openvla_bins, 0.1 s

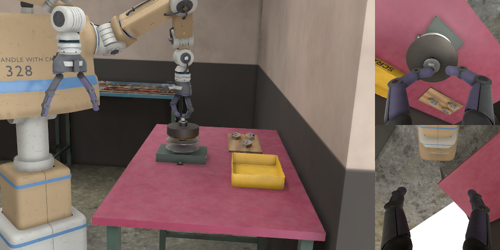R -315 -45 1137, -3 97 23, 76 -13 64, 126, tips 0 -74 146, 0 74 147. L -23 -25 1622, -3 97 24, -59 -21 78, 22, tips 0 23 130, 0 -15 127. Base. Camera 513, 3 -97 -23

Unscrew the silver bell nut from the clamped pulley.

128 128 128 128 128 128 255 128 128 128 128 128 128 128 128 128 126 169 138 124 128 128 128 128 128 128 128 128 128
